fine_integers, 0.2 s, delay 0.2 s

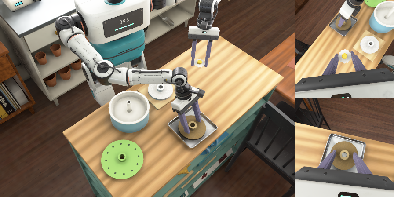R 648 65 35, 40 11 -91, 26 -97 0, 70. L 446 229 156, 34 -25 -91, -59 -81 0, 50. Base. Camera 1092 -429 1078, -51 30 -80, 50 86 0
64842,6451,3528,-29917,-3989,-6431,7011,44553,22892,15614,27994,-9150,6243,5015,0,0,0

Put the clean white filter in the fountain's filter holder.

61231,6102,8646,-29628,-4918,-6412,11011,44554,22894,15602,27993,-9151,6242,4015,-20,-2,1
